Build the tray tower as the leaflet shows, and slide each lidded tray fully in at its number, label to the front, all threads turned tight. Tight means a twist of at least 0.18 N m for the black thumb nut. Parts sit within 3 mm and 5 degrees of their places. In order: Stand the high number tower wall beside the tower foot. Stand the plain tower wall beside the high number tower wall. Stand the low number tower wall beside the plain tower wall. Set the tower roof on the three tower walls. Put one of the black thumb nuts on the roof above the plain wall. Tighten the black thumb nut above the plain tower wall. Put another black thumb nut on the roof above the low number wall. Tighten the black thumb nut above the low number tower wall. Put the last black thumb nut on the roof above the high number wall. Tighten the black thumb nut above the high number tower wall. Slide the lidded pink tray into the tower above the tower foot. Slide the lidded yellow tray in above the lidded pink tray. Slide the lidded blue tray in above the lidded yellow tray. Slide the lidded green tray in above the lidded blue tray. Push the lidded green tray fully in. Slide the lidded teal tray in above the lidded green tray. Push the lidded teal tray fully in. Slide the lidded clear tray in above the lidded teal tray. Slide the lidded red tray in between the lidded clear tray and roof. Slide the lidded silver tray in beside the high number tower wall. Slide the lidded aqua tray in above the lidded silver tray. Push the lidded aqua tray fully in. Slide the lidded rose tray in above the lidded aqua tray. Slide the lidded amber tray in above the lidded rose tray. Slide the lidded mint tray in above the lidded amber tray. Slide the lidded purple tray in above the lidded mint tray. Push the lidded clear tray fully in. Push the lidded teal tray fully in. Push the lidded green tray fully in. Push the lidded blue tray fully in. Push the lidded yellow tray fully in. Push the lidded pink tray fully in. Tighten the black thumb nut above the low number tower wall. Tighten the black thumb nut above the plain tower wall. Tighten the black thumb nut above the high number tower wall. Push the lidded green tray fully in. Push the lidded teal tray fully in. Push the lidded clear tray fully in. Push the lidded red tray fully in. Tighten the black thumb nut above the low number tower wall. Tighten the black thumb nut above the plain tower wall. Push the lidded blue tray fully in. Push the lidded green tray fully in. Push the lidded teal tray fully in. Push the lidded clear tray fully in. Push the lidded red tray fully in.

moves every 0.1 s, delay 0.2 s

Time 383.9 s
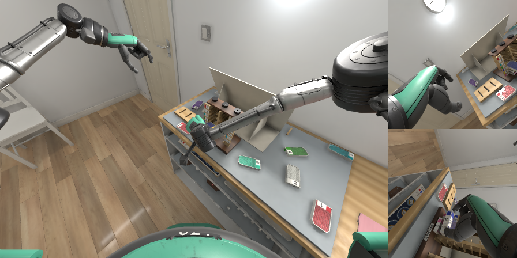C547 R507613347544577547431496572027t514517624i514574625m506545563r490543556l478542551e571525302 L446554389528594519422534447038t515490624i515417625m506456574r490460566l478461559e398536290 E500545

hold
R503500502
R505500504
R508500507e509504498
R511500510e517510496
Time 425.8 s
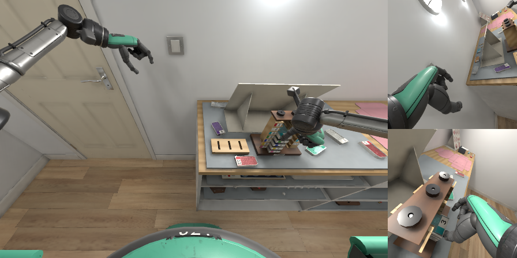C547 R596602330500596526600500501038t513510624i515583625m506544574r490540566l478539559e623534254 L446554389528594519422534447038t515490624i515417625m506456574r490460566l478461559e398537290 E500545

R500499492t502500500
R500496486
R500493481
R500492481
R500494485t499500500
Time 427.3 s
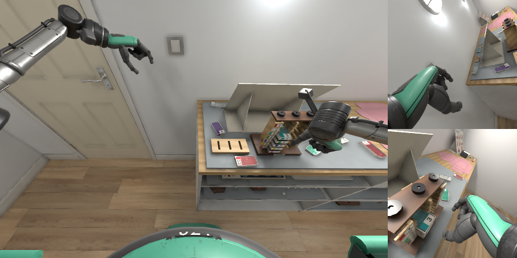C547 R598596321499597525599498512038t515510624i515583625m506544574r490540566l478539559e626536240 L446554389528594519422534447038t515490624i515417625m506456574r490460566l478461559e398537290 E500545

R518472510499471494500e499508465
R517471509500471494500e497510470
R514470508501471494500
R513469507501470494500
R509468506502470494500
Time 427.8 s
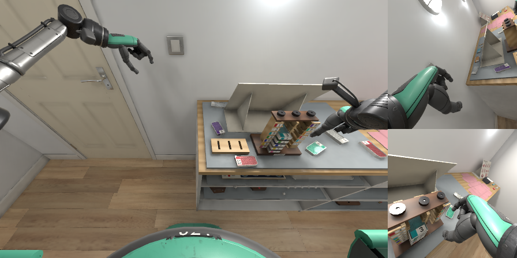C547 R607582327496598522580490559038t515510624i515583625m506544574r490540566l478539559e626539223 L446554389528594519422534447038t515490624i515417625m506456574r490460566l478461559e398536290 E500545

R506468507503471494500
R499469508503471495500
R492472510504471495500
R484477512505470495500e501501509
R478482512505470495500e502501512
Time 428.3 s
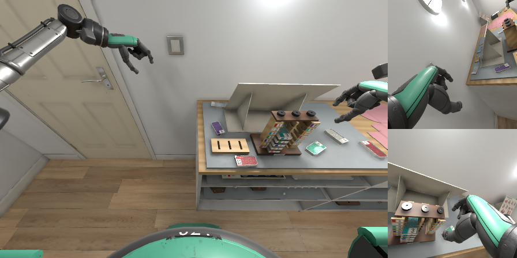C547 R611565331494597522537482591038t515510624i515583625m506544574r490540566l478539559e625540216 L446554389528594519422534447038t515490624i515417625m506456574r490460566l478461559e398536290 E500545

R474486512505471496500
R471491512505471497500
R470494512506471497500
R470495512506471498500
R472496511505474499500
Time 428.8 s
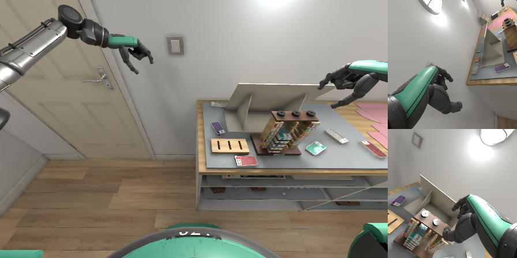C547 R599556337489596525482473595038t515510624i515583625m506544574r490540566l478539559e626539222 L446554389528594519422534447038t515490624i515417625m506456574r490460566l478461559e398537290 E500545

R476496510505477499500
R483497506504483499500
R489498503503490500500
R494499501501495500500
hold
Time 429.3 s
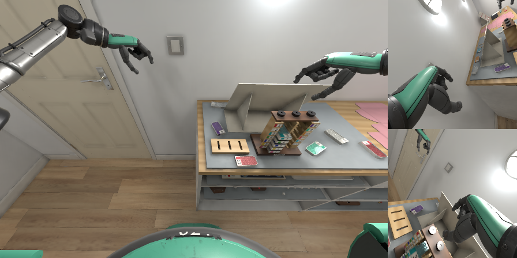C547 R585554343480594527443467575038t515510624i515583625m506544574r490540566l478539559e627535233 L446554389528594519422534447038t515490624i515417625m506456574r490460566l478461559e398537290 E500545

R500500500
hold
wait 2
B500498499
B499492497
B499483493
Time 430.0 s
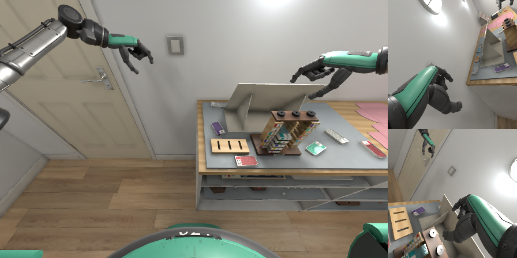C547 R583554343478594526440466572038t515510624i515583625m506544574r490540566l478539559e627535234 L446554389528594519422534447038t515490624i515417625m506456574r490460566l478461559e398537290 E500545

B498473489
B497465485
B496459482
B496454480
B496450479
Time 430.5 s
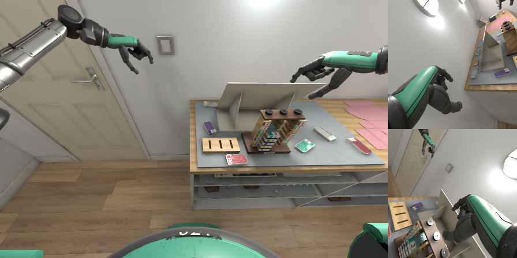C547 R584554343479594526440466572038t515510624i515583625m506544574r490540566l478539559e628535234 L446555389529594519423535447038t515490624i515417625m506456574r490460566l478461559e399537289 E500545

B496448478
B495448478
B495449478
B496452479
B496456481
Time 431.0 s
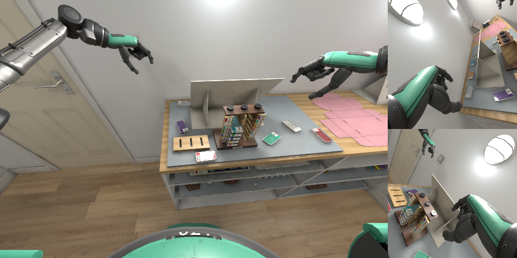C547 R583554343478594526440466572038t515510624i515583625m506544574r490540566l478539559e627535234 L446555389528594519422534447038t515490624i515417625m506456574r490460566l478461559e398537289 E500545

B497462484
R497499500500500500500 B498470487
B498478490
B499487494
B500494498
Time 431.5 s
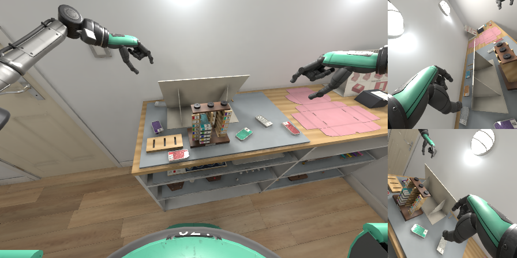C547 R583554343478594526440465572038t515510624i515583625m506544574r490540566l478539559e626535234 L446554389528594519422534447038t515490624i515417625m506456574r490460566l478461559e397537290 E500545

B501493497
B502484493
B503472488
B504462484
B505453480
